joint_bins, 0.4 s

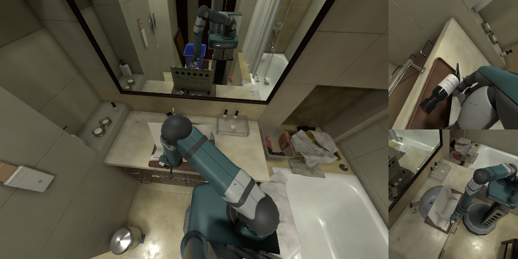R joints -57 62 114 -33 -20, 323 416 862, 19 -9 -98, 28 96 -3, 44, tips 15 6 124, 16 88 125, 6 44 74. Torso joints 813. Base. Head 8 55. Camera 11 184 1754, 57 8 -82, 14 -99 0

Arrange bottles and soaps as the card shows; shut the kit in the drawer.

131 141 117 127 130 115 128 128 128 128 128 128 128 128 128 128 128 128 128 128 128
